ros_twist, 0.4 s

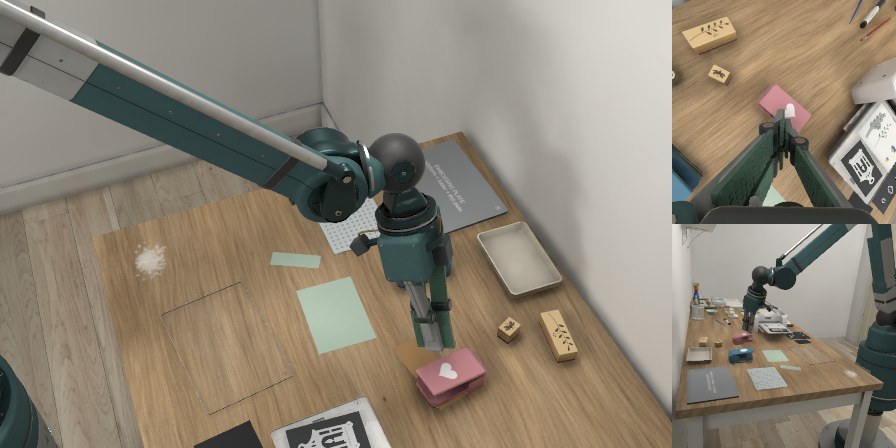R 780 -203 854, 7 -40 -92, -66 -71 26, 0. Camera 405 -849 1952, 22 63 -75, 93 -36 -3

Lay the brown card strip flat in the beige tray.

twist: {linear: {x: -0.014, y: 0.033, z: 0.000}, angular: {x: 0.55, y: -0.16, z: -0.86}}
gripper: {position: 0.000}
